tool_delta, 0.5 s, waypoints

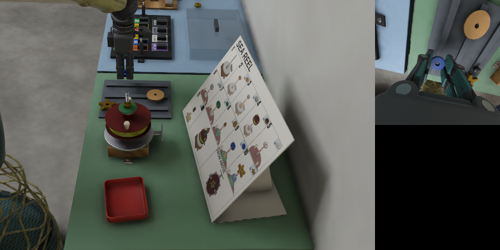R -153 812 1155, -1 100 0, 5 0 -100, 28. Camera 881, 4 67 74, 100 -6 0

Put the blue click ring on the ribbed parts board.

R500501525500500500491
